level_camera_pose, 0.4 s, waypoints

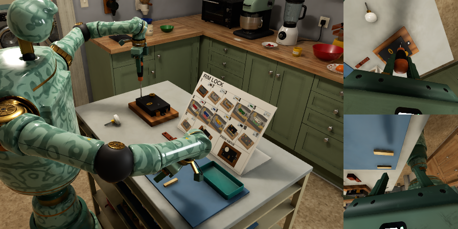R -25 698 764, -49 82 30, -51 1 -86, 70. L -158 559 1373, -1 100 -1, 23 1 97, 28. Base. Camera 797, 0 52 86, 100 0 0
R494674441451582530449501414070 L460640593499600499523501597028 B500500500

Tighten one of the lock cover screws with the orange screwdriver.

L460639593500600499464501593000
